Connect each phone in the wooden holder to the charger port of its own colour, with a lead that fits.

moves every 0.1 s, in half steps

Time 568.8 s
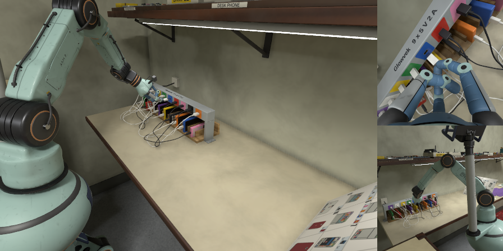C528 R463601515571568520454566440011t500529603i506497641m495497641e412499439

R506496506484500487500
R504500504
R504504504
R504506504
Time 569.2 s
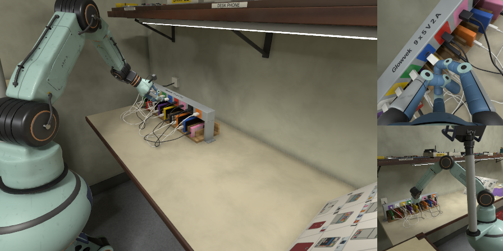C528 R465601516574566516457564436011t500529603i506497641m495497641e412502442

R503506503
R503504503
R503504503
R501504504
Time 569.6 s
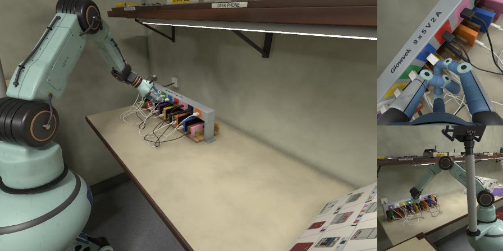C528 R465602516574566516457564436011t500529603i506497641m495497641e412503442

R501504504
R503500503
R504498501
R506496503
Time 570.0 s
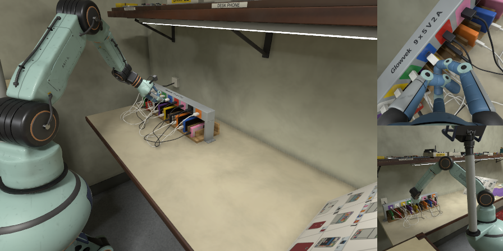C528 R465602517574566516457564436011t500529603i506497641m495497641e412503443

R507496504
hold
hold
hold
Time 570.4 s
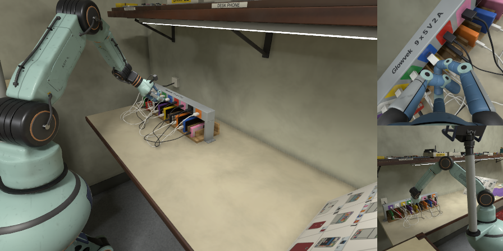C528 R465602517574566516457564436011t500529603i506497641m495498641e412503443

R507500507
R510500507
R513500510m516495489
R516500513m518493488
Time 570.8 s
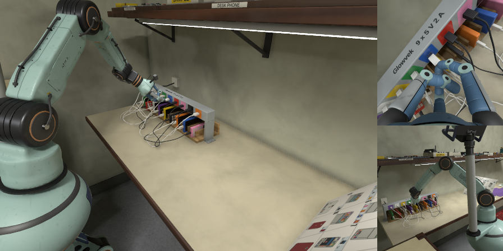C528 R466602518574566516457564436010t500529603i506500642m495500642e412503443

R520500514i484495489m518492487
R523500514i483493488
R517502508i482493487
R509504503
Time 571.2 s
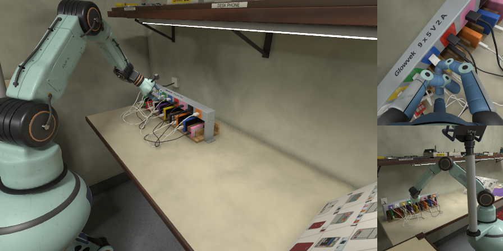C528 R467602518574566516457564436010t500529603i506499641m496500641e413504443

R506506503m518492487
R504504501
R506504500
Rm518493487
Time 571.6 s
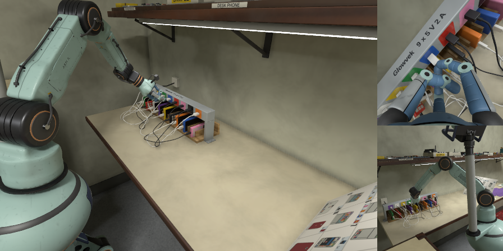C528 R467602518574566516457564436011t500529603i506497641m496497641e413504443

Rm519493486
hold
R506500503i499507503m500501500
Ri507512506m484509504
Ri508511506m485509503
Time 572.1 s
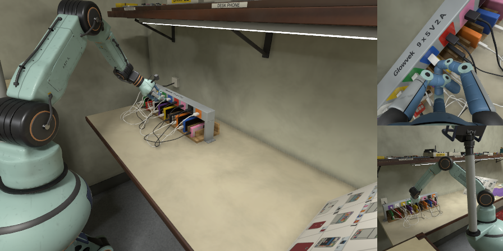C528 R467602518574566516457564437011t500529603i506498642m495499641e413504443

Ri508508504m483509504
Rm492507503
Rm501503502
Ri501501500m506500501
